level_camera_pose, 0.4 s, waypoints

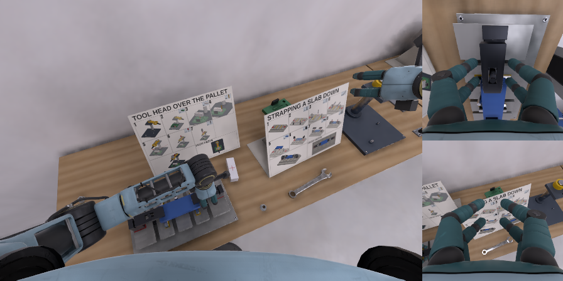R 388 319 376, -7 64 76, 100 0 9, 24, tips 19 -20 131, 19 20 131, -19 20 131, -19 -20 131. L -23 692 207, 2 100 0, 37 -1 -93, 47, tips 19 32 131, 19 -31 131, -19 -31 131, -19 31 131. Base. Head 0 57. Camera 1587, 0 84 54, 100 0 0
R597580344493564576600500509024t500500500i500500500m500500500r500500500 L494673302502600500537499407047t500500500i500500500m500500500r500500500 B500500500 E500500

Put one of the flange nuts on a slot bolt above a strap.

Rr500499500 L492661302502600500540499408040t500495500i500505500m500505500r500495500
